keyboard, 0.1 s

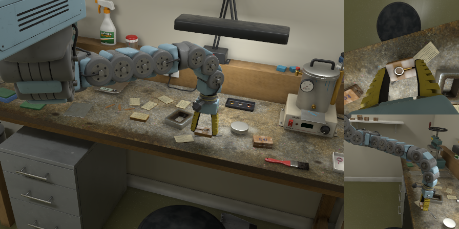R 151 769 1183, -2 100 -7, -95 0 31, 63. Base. Camera 824, 2 51 86, 100 -4 0

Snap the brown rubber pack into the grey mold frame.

> a4 w7 e5 x14
